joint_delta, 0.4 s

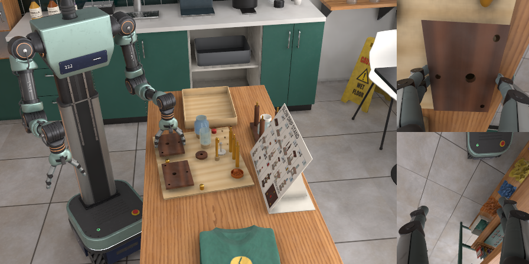R joints 10 8 104 8 -114 -88, 457 -275 116, 0 0 -100, 0 100 0, 126, tips 0 -75 146, 12 74 147, -12 74 147. L joints -3 4 105 4 -102 68, 402 257 39, 0 0 -100, -40 -92 0, 117, tips 0 68 146, 12 -66 147, -12 -66 147. Torso joints 809. Base. Camera 1926 -552 1230, -70 45 -55, 56 83 -4

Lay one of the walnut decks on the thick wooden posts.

L500507529507471504484t500469503i500525503m500525503 B500500500
